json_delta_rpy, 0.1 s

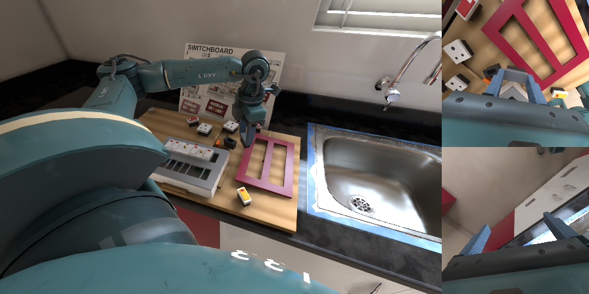R 390 -546 301, 0 0 -100, 0 100 0, 110. L 434 326 110, 1 0 -100, -45 -90 -1, 44. Base. Head 47 43. Camera 85 61 469, 49 54 -69, 74 -68 0

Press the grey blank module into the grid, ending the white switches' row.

{"left": {"position": {"x": -25.8, "y": 7.1, "z": 4.3}, "rotation": {"roll": -0.1, "pitch": -0.1, "yaw": -8.4}, "grip": 0.30}}
